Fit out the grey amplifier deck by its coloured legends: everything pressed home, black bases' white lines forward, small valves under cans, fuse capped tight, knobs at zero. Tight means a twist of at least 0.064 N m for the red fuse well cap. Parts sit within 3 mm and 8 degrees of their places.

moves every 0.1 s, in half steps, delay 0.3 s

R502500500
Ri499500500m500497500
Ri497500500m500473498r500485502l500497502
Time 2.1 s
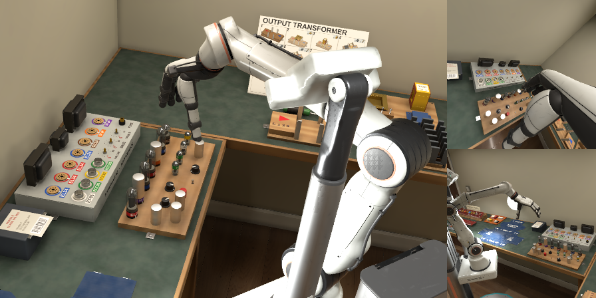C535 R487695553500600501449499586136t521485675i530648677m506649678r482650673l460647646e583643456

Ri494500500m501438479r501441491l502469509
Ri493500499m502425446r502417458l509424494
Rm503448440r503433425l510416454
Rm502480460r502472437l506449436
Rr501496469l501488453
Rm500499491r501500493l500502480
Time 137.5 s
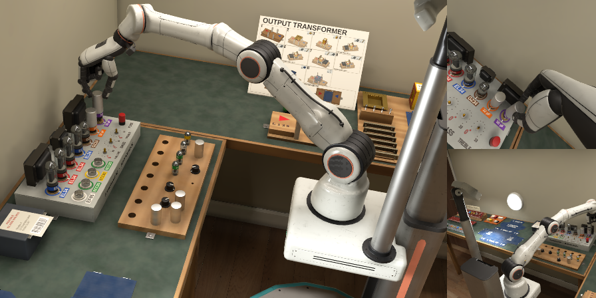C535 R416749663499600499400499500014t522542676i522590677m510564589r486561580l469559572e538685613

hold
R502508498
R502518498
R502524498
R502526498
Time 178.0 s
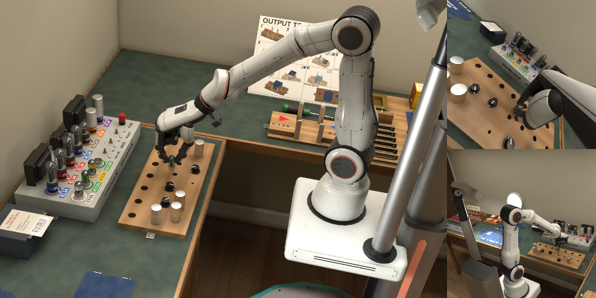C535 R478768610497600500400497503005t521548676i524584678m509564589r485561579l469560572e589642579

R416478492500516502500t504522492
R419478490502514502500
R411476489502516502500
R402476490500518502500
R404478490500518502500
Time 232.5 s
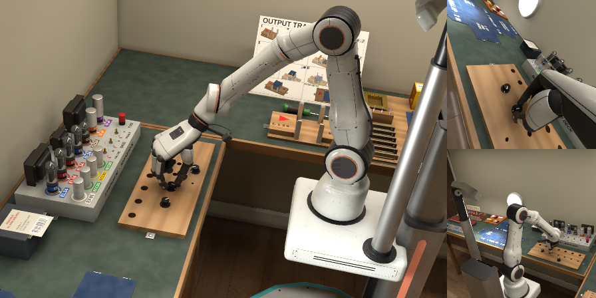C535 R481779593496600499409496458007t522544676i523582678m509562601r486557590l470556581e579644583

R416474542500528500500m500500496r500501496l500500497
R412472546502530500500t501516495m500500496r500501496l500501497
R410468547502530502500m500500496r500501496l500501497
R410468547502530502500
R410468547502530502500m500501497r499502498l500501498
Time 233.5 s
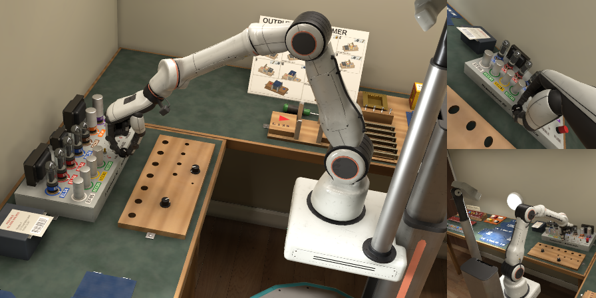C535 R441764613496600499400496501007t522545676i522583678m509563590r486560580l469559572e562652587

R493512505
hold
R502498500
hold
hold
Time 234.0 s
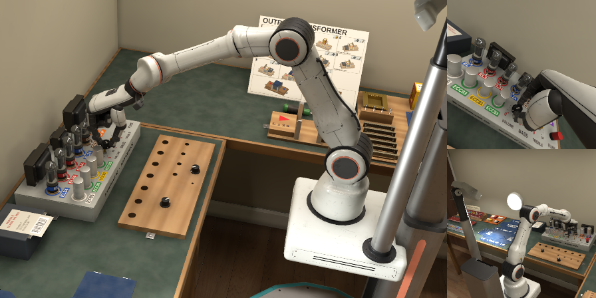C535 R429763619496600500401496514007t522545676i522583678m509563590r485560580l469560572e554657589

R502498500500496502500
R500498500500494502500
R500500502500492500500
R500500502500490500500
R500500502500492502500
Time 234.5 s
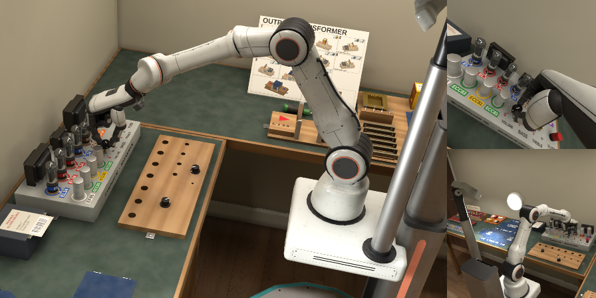C535 R428763619495600501401495513007t522545676i522583678m509563590r485560580l469560572e554657589

R500500500500492502500
R500504500500494500500
R500510500500496500500
R502514500
R502512500
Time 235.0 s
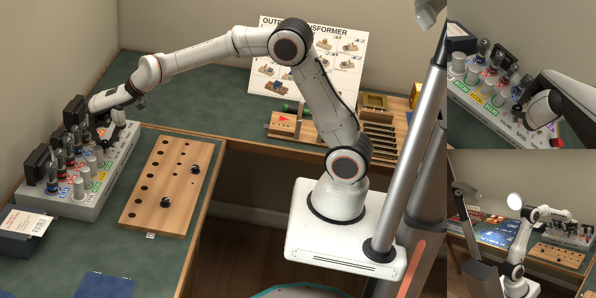C535 R428764619494600500400494505007t522545676i522583678m509563589r485560580l469560572e553658590

R502506498
hold
hold
R502498500
R502500500t501519494i503480492r500501499
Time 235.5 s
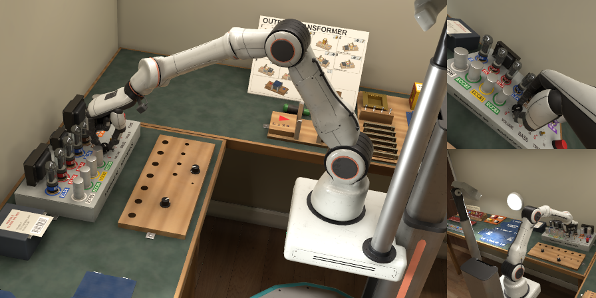C535 R428767619494600500400494503007t522545676i522583678m509563589r485560580l469560572e552659591

R502508500t502521493i504478491
R502518500t502522493m500501499
R502524500t502523493
R502524500
R504534500
R504540498
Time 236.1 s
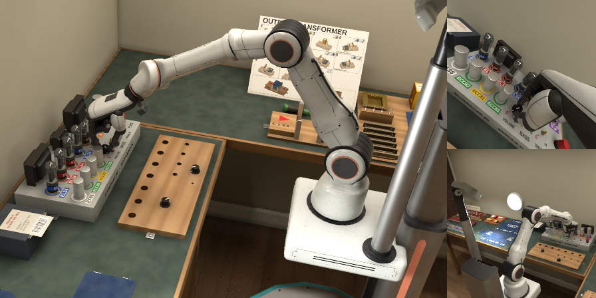C535 R428769619494600500400494503007t522545676i523582677m509564589r486561579l469560572e551660591

R504538498
hold
hold
R502524498
R502510498
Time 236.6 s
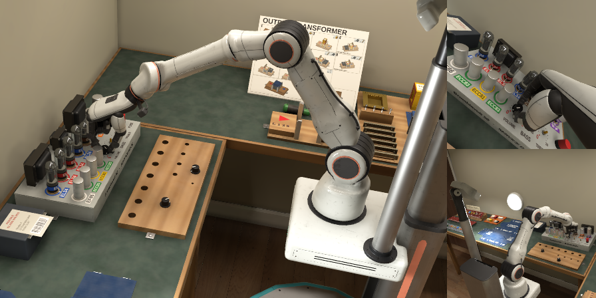C535 R428770620493600501400493503007t522545676i523582677m509564589r486561579l469560572e550660592

R502498498
R504490498
R504488498
hold
hold
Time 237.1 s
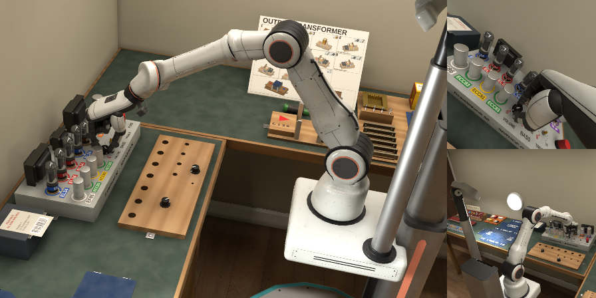C535 R428770620494600500400494503007t522545676i523582677m509564589r486561579l469560572e551660591

R502490500t501511497i502488497
R502492500t500499500i500499500
R502494500i500501500
R502496500t500499500i500501499
R502500500t500499500i500501499
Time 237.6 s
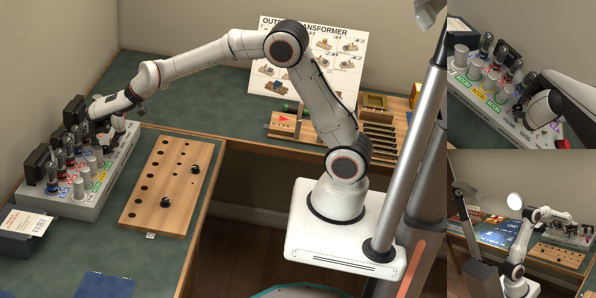C535 R428769619494600500400494503008t522545676i523583678m509564589r486561579l469560572e551659591

R502498500t500498500i499502500
R502482500t500492500i499510500m500498506r500498505l501498505
R502460498t500494500m500500507l500498504
R507436495500496500500t500497500m500498511r500498510l501497508
R516426488500490500500m499500506l500499505
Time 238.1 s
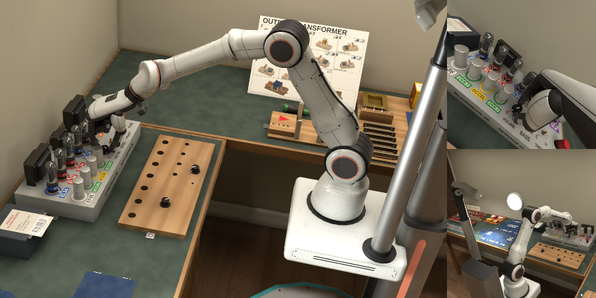C535 R428769619494600500400494503013t521542677i522587678m509564589r486561579l469559572e551659591

R536444472500474500500m499501505r500499506l500500504
R554474454500458498500m500500503r500500503l501500502
R563502447498450498500m500500503r500500503l501500502
R565518445498448500500m500500503r500500502l501500502
R567526444498448500500m500500503l500500502
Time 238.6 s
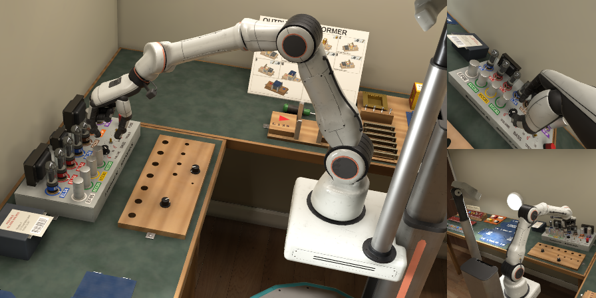C535 R433754615494600500401494489021t521537677i522596678m509563601r486557591l469557581e558654589

R568526442498446498500
R568528442496446498500l501499501
R568528442496448498500l501499501
R567526444498448498500
R568526442498446498500
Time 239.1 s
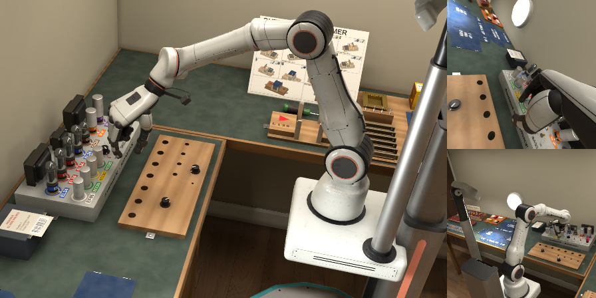C535 R451759599494600499418494443021t521537677i522596678m509562605r486557593l469556584e564651588

R565526443497448496500
R567528444498448496500
R563524449498452498500
R554522452498458498500
R538524468498470496500
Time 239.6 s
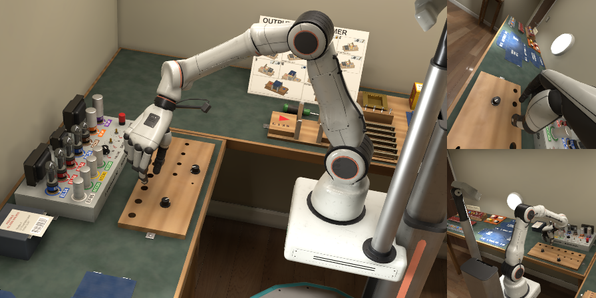C535 R468766583496600496455495411021t521537677i522596678m509562605r486557594l470555585e564650587

R522526483498484496500
hold
R504506498498498498500
hold
hold
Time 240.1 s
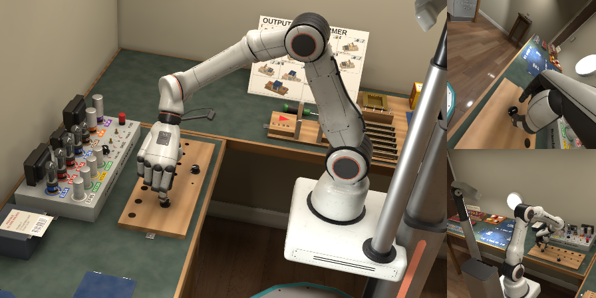C535 R479773574498600496482495402021t521537677i522596678m509562605r486557594l470555585e562651585

hold
R502512500
R500524500
R502528500
R502524500
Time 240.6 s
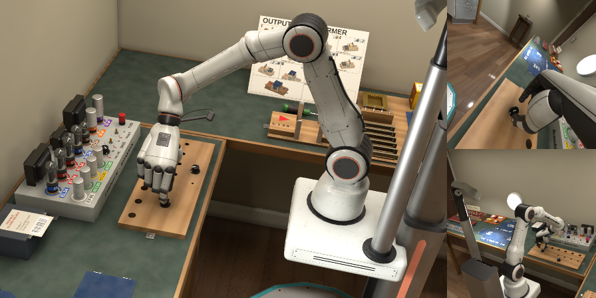C535 R479774574498600495483495402021t521537677i522596678m509562605r486557594l470555585e561652585

R502514500
hold
hold
R502502500t500504500i500497500
R502502502
Rt500505500
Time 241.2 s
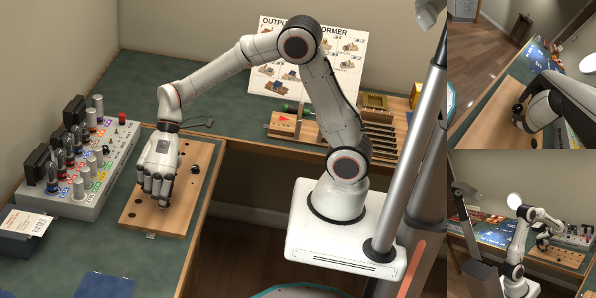C535 R479779574499600495483495402021t522537676i522596678m509562605r486557594l470555585e558654586

Rt499505500i499497500
Rt499505500
Rt500505500i500497501
Rt499506499i500496500
Rt500506499i501495500
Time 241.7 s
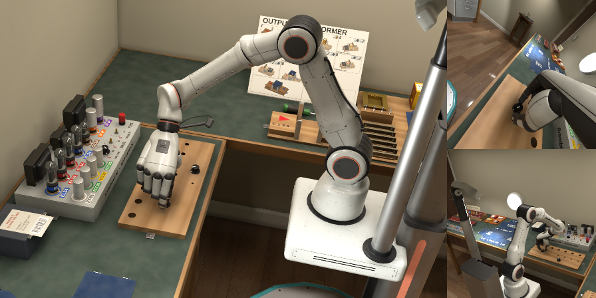C535 R478779575499600496483496402016t522541677i522593678m509562605r486557594l470555585e558654586

Rt500506500i501494500
R502502498t500504500i500495500
Rt500503499i500497499
R500500500t501509497i501491497m500500497r500500497l500501497
R498488504498504500500t501516495i502486495m500500495r500500496l501500496
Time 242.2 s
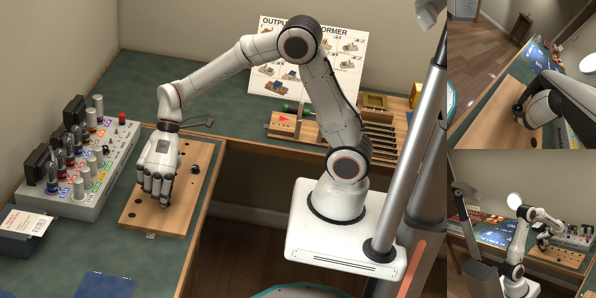C535 R478779575499600496483495402008t521545677i522587679m509562605r486557594l470555585e558654586

R492474513498510500500t501517495i502485495r500500496l501501496
R478470532500524500500t502518495i503483495m500500495r500500496l501501496
R462478548500538500500m500500496r500500496
R455482559500546502500m500500496r500501496l500501497
R452482565500548502500m500500496r500501496l500501497
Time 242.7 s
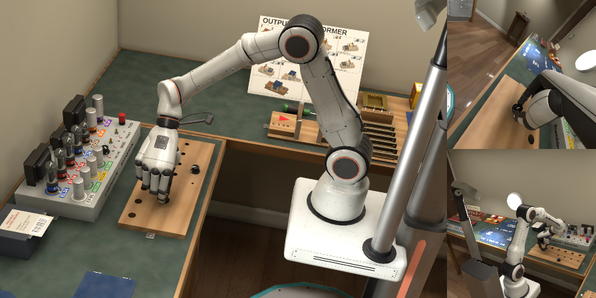C535 R475775578498600495473495404006t521547676i522585678m509563600r486557589l470557580e560653587

R449480568500552502500
R450482566502552502500m500500496r499501496l500501497
R447480568502552502500m500500496l500501497
R448478566502550502500
R450480564502550502500m500501497r500502498
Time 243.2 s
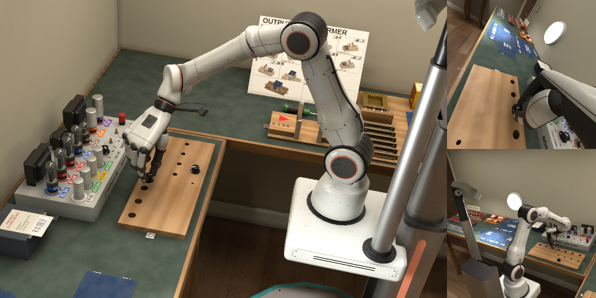C535 R461771596497600495433494426006t521547677i523585678m509563593r486558583l470558575e561653591

R450480564504552502500
R450480564504552502500
R448478564504552502500
R448478566504552502500
R448478564504550502500
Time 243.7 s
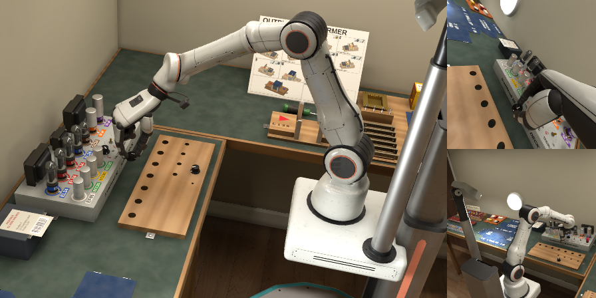C535 R448766612496600497408495462006t521547676i523585678m510564589r486560580l469559573e561653592

R453482559504546502500
R458486549504540502500
R472500533504528502500
R486514516504514502500
R497514506
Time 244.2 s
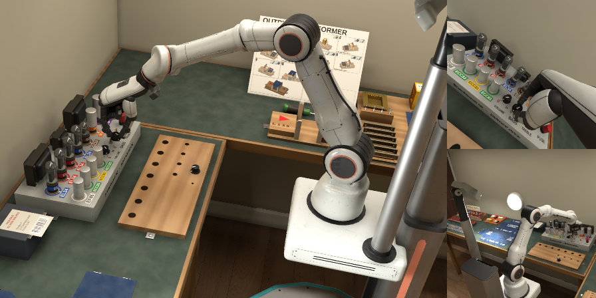C535 R434761630495600499400495507006t521547676i523585678m510564589r486560580l469559573e557656593

hold
hold
hold
hold
R500500498502504500500
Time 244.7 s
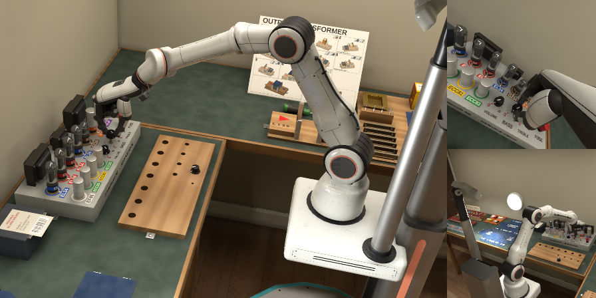C535 R431763633494600501402494517006t521547676i523585678m510564589r486560580l469559573e554658594

R500500498502508500500
R500500498500508500500
R500500500500508500500
R502506500
R502510498500502500500
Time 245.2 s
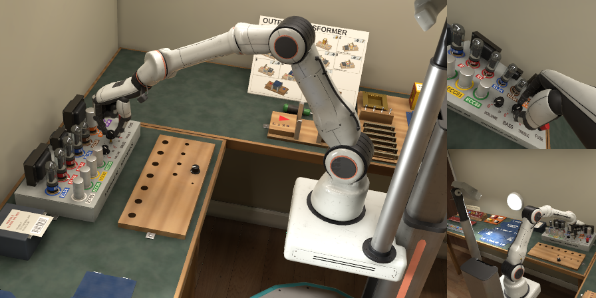C535 R431764633494600502402493520006t521547676i523585678m510564589r486560580l469559573e555658593

R502514500
R502512500
R504508500
hold
hold
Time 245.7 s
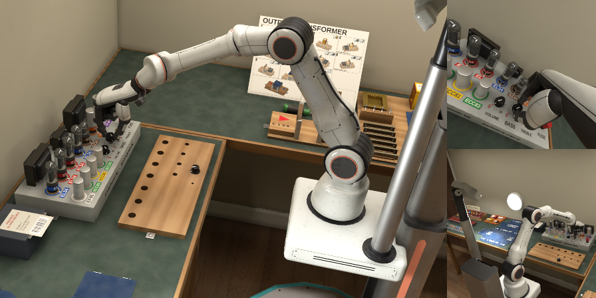C535 R431767633494600502403494523006t521547676i523585678m510564589r486560580l469559573e554658593

hold
R502508500t504522493i503479493r499501499
R502518500t504523492i503478492
R502524498t504522493i503480493l500501499
R502528498t503518495i503482494r500501499
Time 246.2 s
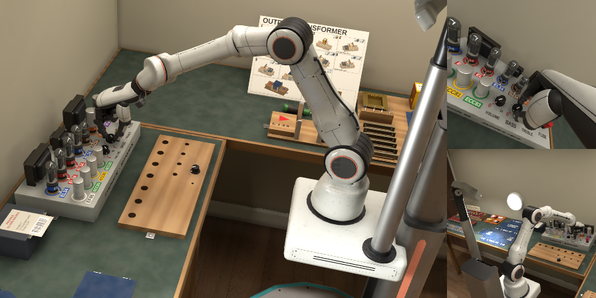C535 R431767633494600502403493523006t521547676i523585678m510564589r486560580l469559573e553658593

R502536498t503520494i503480493
R504542498t502523493i504478492
R504542498t502525492i504477492
R502540496
R502540496
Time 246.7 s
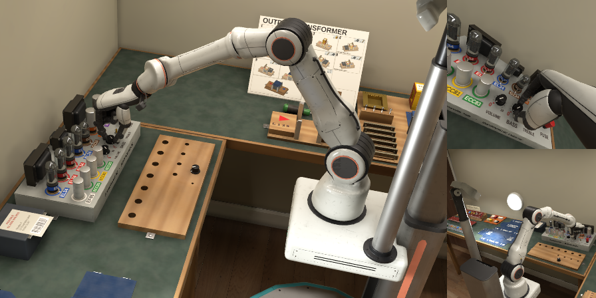C535 R431769633493600502403492523006t522547676i522584678m510564589r486561579l468560572e552659594

hold
R502538496
R502526496
R502510496
R502498496500500498500
R502490498
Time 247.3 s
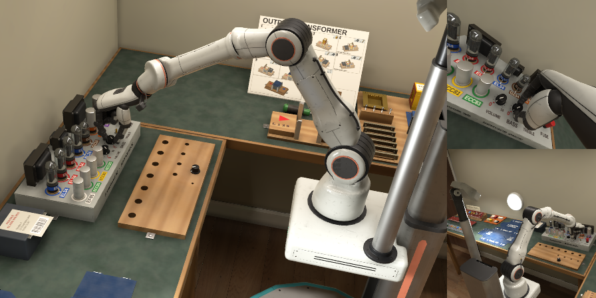C535 R431770633493600502403493524006t521547676i523584678m510564589r486561579l468560572e552659594

R502490498
R502490498
hold
hold
Rt501512497i502487496
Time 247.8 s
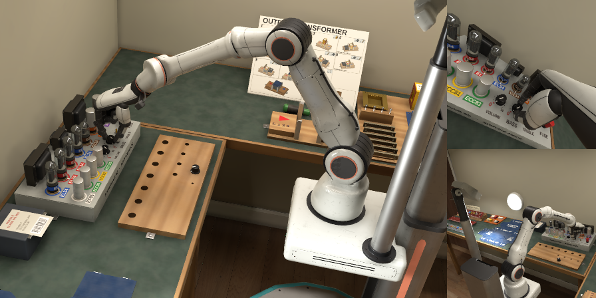C535 R431769633494600502403494524006t521548676i523585678m510564589r486561579l468560572e553659593

R500490498t501500500i500499500
Rt500499500i500501500
Rt500499500i500502500
R504496500t500499499
R504496500t500498499i499502499
R502482500t500492500i499507500m500498506r500498505l501498505
R504468498500502500500i499507500m500499506l500499505
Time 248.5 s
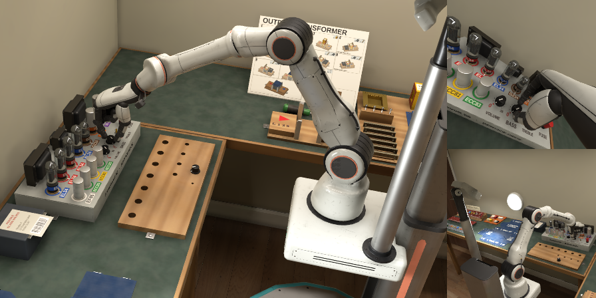C535 R431767633494600502403493524010t521545677i522588679m510564589r486561579l468560572e553658593

R523468495500512500500t500495500m499499511r500497509l501497508
R539480491500524500500m499500506r500499506l500500505
R546490487500528500500m499501505r500500505l502497505
R544500487500526498500m500500503r500500503l501498504
R544506487500526498500m500500503r500500503
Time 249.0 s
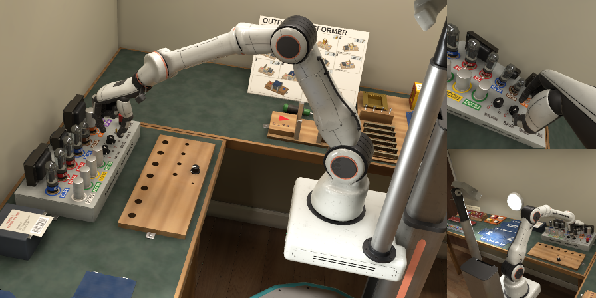C535 R433762633494600502404494528020t521537677i521595678m509562596r486559585l469558578e557656591

R544506487500526498500m500500503r500500503
R548506486500528498500m500500503r500499502l501500501
R554508486500532498500m500500503
R556510485500534498500
R562510483500540498500
